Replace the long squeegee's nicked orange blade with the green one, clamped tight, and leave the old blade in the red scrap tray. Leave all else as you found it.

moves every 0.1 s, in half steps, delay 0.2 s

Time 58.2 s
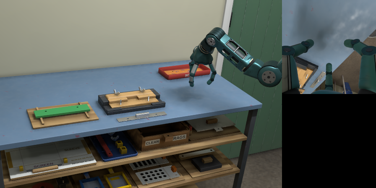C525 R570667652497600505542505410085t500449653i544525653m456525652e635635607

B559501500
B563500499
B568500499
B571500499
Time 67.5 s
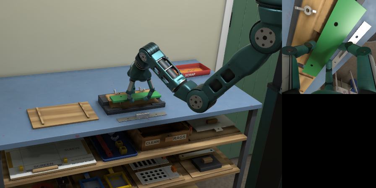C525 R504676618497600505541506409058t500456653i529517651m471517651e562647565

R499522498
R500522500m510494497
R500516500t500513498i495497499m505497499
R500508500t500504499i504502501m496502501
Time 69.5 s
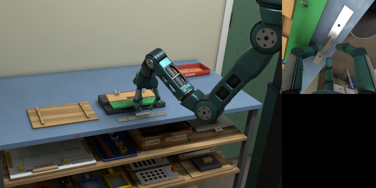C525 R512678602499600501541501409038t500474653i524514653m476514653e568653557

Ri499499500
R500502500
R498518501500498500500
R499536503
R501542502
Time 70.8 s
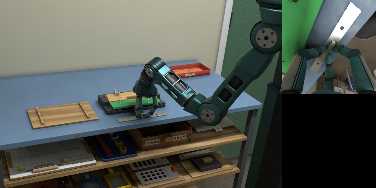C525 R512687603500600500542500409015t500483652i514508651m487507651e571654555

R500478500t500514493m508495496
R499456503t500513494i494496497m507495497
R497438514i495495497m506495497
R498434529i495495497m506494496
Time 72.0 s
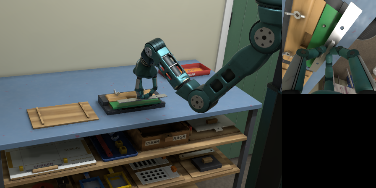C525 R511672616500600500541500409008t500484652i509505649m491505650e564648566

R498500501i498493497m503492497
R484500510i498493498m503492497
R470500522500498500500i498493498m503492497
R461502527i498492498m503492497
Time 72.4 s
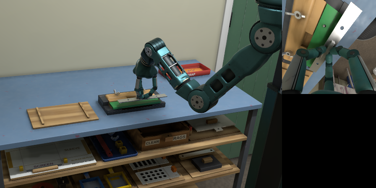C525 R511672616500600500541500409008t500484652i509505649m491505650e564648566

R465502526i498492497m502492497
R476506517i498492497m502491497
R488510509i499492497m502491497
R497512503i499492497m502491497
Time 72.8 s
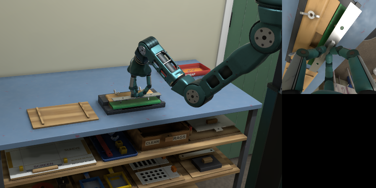C525 R504673621500600499542499409008t500484652i509505650m491505650e559643569

R500512500i499492498m501491498
R500516500i500492498m501491498
R500520500t500511494i499495498m502495498
R500516500t500504498i500498499m500498499
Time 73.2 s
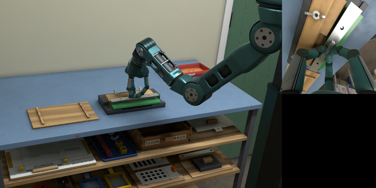C525 R503675622500600500542500409008t500484652i509505649m491505650e558643570

R500508500t500499500i501500500m499500500
Rt500499500i501501500m499501500
Rt500499500i502501500m498501500
Rt500498500i502501500m498501500
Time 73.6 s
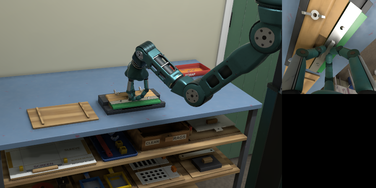C525 R502678622500600500542500409010t500482652i510506649m491505650e559643569

Rt500495500i506504501m493504501
Rt500491500i513508502m486508502
Ri512507503m485509502
Ri507504502m492505501
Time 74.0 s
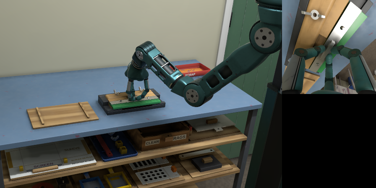C525 R502678622500600500542500409017t500479652i513507649m488507650e559643569

hold
R501490502
R501468502i501500500
R507456519500504500500
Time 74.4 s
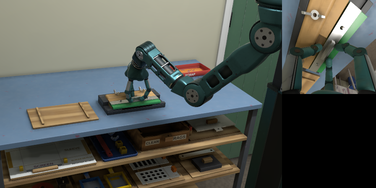C525 R502678622500600500542500409039t500472652i524514652m475514652e559643569

R517466551500512500500
R526484578500520500500
R530494587500522500500
R525498574500520500500
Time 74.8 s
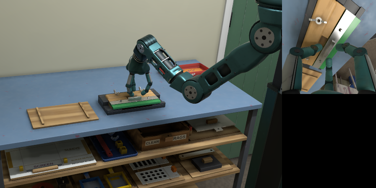C525 R504672627500600500538500408040t500472652i524514652m475514652e558641573

R518498551502514499500
R510498528502508499500
R504498511
hold
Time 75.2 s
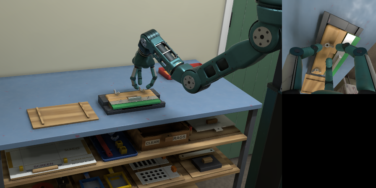C525 R509671642500600499526499403040t500472652i524514652m475514652e558636581

hold
R497514499
R497528497500498500500
R499534496
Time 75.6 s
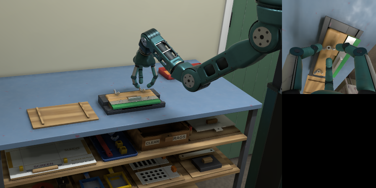C525 R510671643500600500524500403040t500472652i524514652m475514652e558635582

R500526500t500503500i498499500m501499500
R501516502t500508500i493496500m506496500
R501510502t500512500i490494500m509495500
R500504500t500512500i490494500m509495500
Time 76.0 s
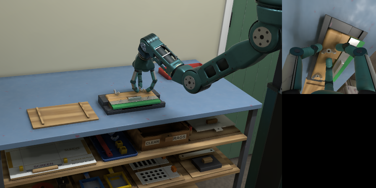C525 R509676643500600500525500403039t500472652i524514652m475514652e559636581

Rt500505500i491495500m510494500
R499504496t500500499i496498500m504498500
Rt500499499i496498500m504498500
R501502496t500507498i497498498m503499498
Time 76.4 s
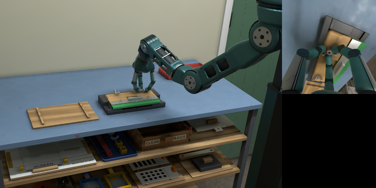C525 R509677643500600500525500403017t500482654i513508652m485509652e559636581

R502494493t500510497i493496496m507496496
R507484489t500512496i490494494m510494494
R515484477501502502500
R527494464500506500500m511494494
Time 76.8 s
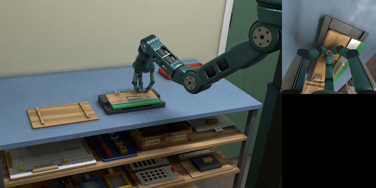C525 R510677643500600500525500403012t500486652i511507652m486508652e559636580

R533502456500508500500t500506497
R531502457500508500500
R526502465
R517502477499504498500
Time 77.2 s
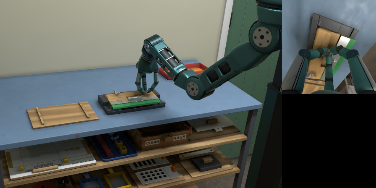C525 R514675636500600500522500402010t500488652i511506651m486508652e562642576

R509502488
R502500495
hold
hold
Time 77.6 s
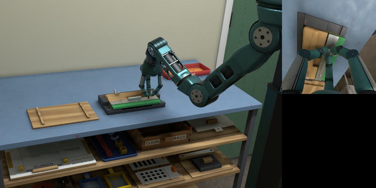C525 R518676631500600501519501402010t500488652i511506651m486508652e565645572

R500500500
hold
R499502498
R497504497
R497506497
R497506497
R499508498
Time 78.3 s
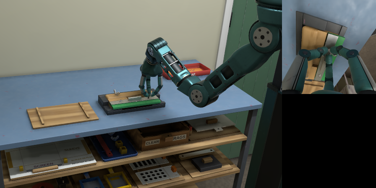C525 R518676630500600500519500402010t500488652i511506651m486508652e565645572

R500508500
R500508500i491496495m511495494
Ri491496495m511495494
Ri491496495m511495494
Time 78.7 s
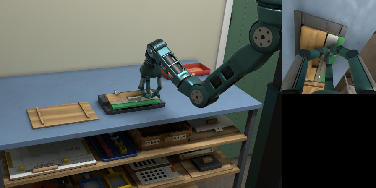C525 R517677630500600500519500402010t500488651i511506651m486508652e565646571

Ri490496495m511495495
Rt500505497i493497496m508496496
Rt500502499i498499499m503499499
Rt500499500i501500500m499500500
Rt500499500i501501500
Rt500498500i502501500m499501500
Rt500498500i502501500m498501500
Rt500493500i506503500m495503500
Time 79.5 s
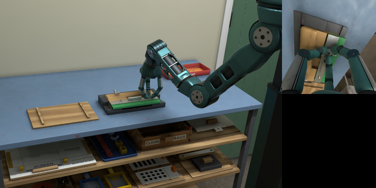C525 R518678630500600500519500402014t500486652i512507652m485509652e565646571

Rt500487500i511506500m492505500
Rt500488500i512507500m494503500
Rt500495501i506504501
R503498501i501501501
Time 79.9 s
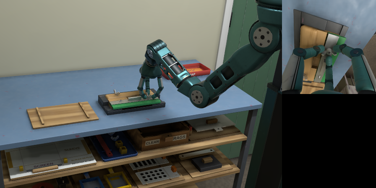C525 R517678630500600500519500402031t500476652i520511652m479512652e565646571

R503480501
R496464501t500499500i501500500m498501500
R472462500
R446476498500498500500
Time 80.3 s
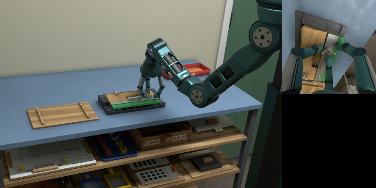C525 R517675630500600500519500402037t500473653i523514653m478513652e565646572

R421488499500496500500
R408496499500494500500
R402498500
R408500499500496500500
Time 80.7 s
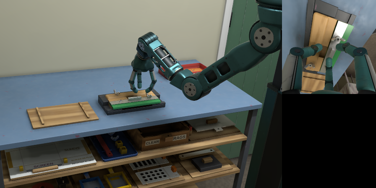C525 R505671631500600500521500402040t500472653i525514653m476514652e558640574

R421500499501496502500
R435500498
R455500499501498502500
R472498500
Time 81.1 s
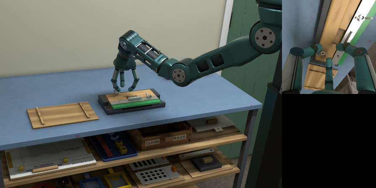C525 R489671631501600500523500403040t500472653i525514653m476514652e546628576

hold
R496500499
hold
R500500500
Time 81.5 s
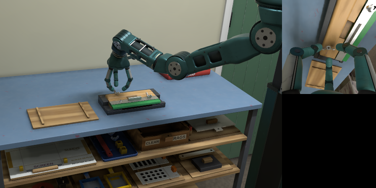C525 R483671631500600500524500403040t500472653i525514653m476514652e541622577

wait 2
R499514498500498500500
R497526497500496500500
R497532497
R497526499t500503500i497499500m502499500
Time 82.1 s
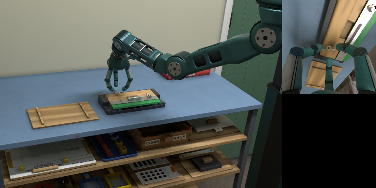C525 R482671631500600500524500403040t500472653i525514653m476514652e541622577

R501518502t500509500i493496500m507496500
R501510502t500512500i490494500m510494500
Rt500512500i490494500m510494500
Rt500501500
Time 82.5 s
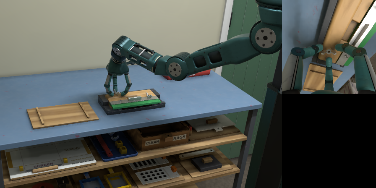C525 R482677630500600500526500403034t500476653i522513652m478513652e542622577

R501504496t500503498i498499498m501499498
Rt500504497i498499497m502499497
Rt500505497i498499497
R501502496
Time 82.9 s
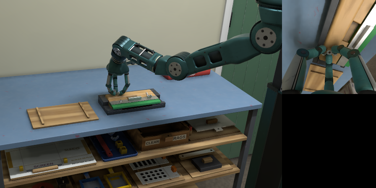C525 R482677631500600501526501403016t500482653i514508653m486508653e542622577

R501490496t500505498i496498498m505497498
R503480490500502500500i495497498m507496497
R513484476500504500500t500504499i494497498m508496497
R522494462500506500500t500504499i493496497m509495496
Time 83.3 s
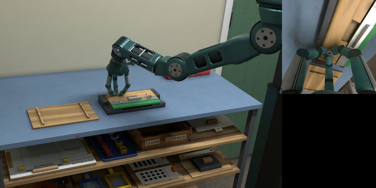C525 R482677630500600500526500403014t500486650i513508650m486508651e542623577

R528502454500506500500
R525502452500508500500m509495495
R520502461i493497497m510495495
R514502474497504499500i493497497m510495495
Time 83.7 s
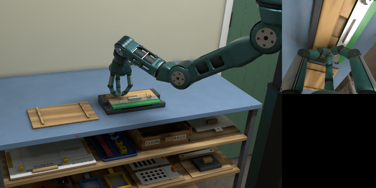C525 R486675624499600501522501403011t500488651i512507650m487508651e545630572

R506502487i493497496m510495495
Ri493497496m510495495
Ri493498496m510495495
Ri493498497m510495495
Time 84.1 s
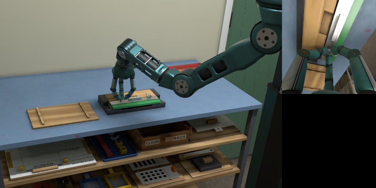C525 R489675618500600500519500402011t500488651i512507650m487508651e547635568

Ri493498497m510495495
R498500501i493498497m510496495
R496500499i493498497m510496495
R495502498i493498497m510496495
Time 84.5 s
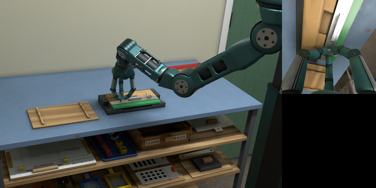C525 R488676618500600499519499402011t500488651i512507650m487508651e547634568

R497504497i492498497m510496495
R497504497i492498497m510496495
R497504499i492499497m510496495
R500506500i492499497m511496495
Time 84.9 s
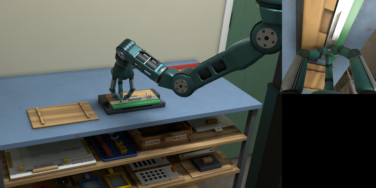C525 R488676617500600499519499402011t500488651i512507650m487508651e547634568

R501508502i492499497m511496495
R503508501i492499497m511496495
Ri492499497m511496495
R500502500i492499496m511496495
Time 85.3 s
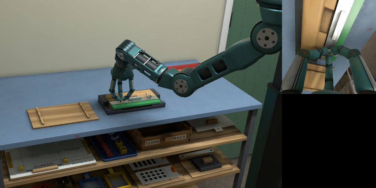C525 R487677617500600500519500402011t500488651i512507650m487508651e547634568

Ri492499496m511496494
Rt500502499i494499497m508497496
Rt500501500i498500500m503499499
Rt500499500i501500500m499500500
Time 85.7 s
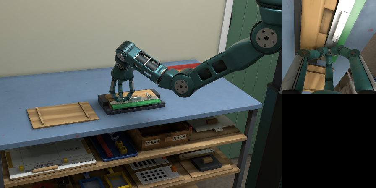C525 R488678617500600499519499402011t500488651i512507650m487508651e547634568

Rt500499500i501501500m499501500
R499500498t500498500i502501500m499501500
Rt500497500i502501500m498501500
Rt500492500i506503500m495503500
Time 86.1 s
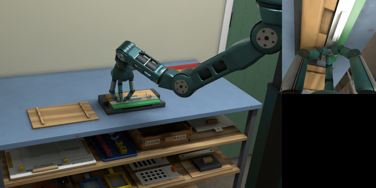C525 R488678617500600499519499402013t500487651i513507651m485508651e547634568

Rt500486501i512507501m491505501
Rm493504501
Rt500494501i506503502
R502500499t500497500i503501501m497502500
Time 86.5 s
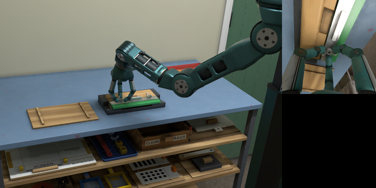C525 R487678617500600499519499402028t500478651i519511651m480511652e547634568

R509496490502500499500t500493500i506503500m493504500
R518492481502498499500t500488500i510506500m489507500
R528492471t500484500i514508500m485508500
R531494468500496500500t500483500i516509500m484509500
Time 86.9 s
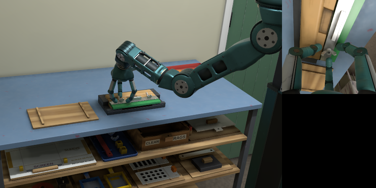C525 R488677617500600500519500402044t500469652i526515652m474515652e547635568

R530498459t500483500i516509500m484509500
R526500454500496500500t500486500i514508500m487508500
R518502457499496498500t500491500
R510500464499496498500
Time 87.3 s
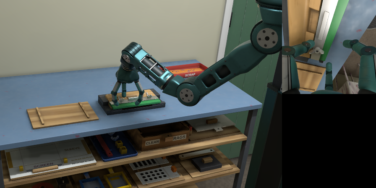C525 R494676610500600500522501402085t500449652i544525653m456525653e552641563

R505500479i501501500
R502500493
R500500500
hold
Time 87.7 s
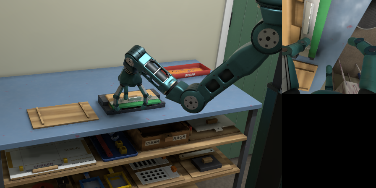C525 R496676602500600501524501403103t500440652i552530653m448530652e555645559

R499500498
hold
R498500494
R497500486
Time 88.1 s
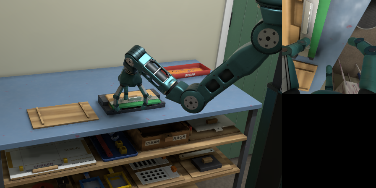C525 R496676602500600500524500403103t500440652i552530653m448530652e555645559

R492500477
R486500473
R475500477
R463500486
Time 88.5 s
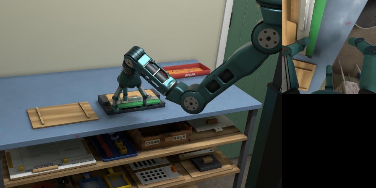C525 R496676600500600500524500403104t500439652i552530653m448530652e555645558

R457500505t500502500
R461500527
R482500543
R507500549
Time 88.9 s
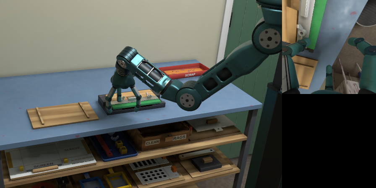C525 R488676598501600500524500403102t500441652i552530653m448530652e550642557

R531500538t500496501
R549500516
R550502490500500500500t500496500
R539502467
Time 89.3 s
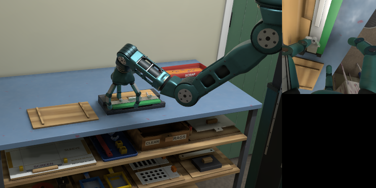C525 R490676606500600500524500403103t500441653i552530653m448530652e550640561

R513502453
R485500452
R462500467t500505500
R450500493t500505500
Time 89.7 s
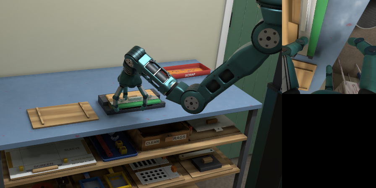C525 R495677600500600500524500403107t500435652i552530653m448530652e555645558

R456500520t500504500
R473500542t500501500
R501500549t500499500
R526500542t500497500
